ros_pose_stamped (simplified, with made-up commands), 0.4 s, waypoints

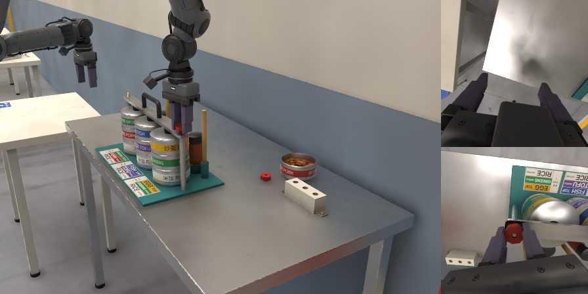R 185 -431 203, -1 0 -100, -10 100 0, 31. L 257 296 180, 0 0 -100, 0 -100 0, 94. Base. Camera -451 -1308 583, 61 69 -38, 75 -66 0
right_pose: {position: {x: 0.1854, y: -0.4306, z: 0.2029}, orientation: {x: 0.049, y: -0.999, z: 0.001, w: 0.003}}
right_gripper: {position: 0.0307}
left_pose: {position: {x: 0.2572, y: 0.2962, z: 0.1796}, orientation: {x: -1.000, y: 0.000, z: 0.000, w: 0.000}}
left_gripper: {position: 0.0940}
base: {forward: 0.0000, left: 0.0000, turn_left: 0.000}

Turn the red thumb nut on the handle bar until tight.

right_pose: {position: {x: 0.1840, y: -0.4308, z: 0.2038}, orientation: {x: -0.349, y: -0.937, z: 0.007, w: 0.002}}
right_gripper: {position: 0.0007}
left_pose: {position: {x: 0.2569, y: 0.2960, z: 0.1795}, orientation: {x: -1.000, y: 0.000, z: 0.000, w: 0.000}}
base: {forward: 0.0001, left: 0.0001, turn_left: 0.000}
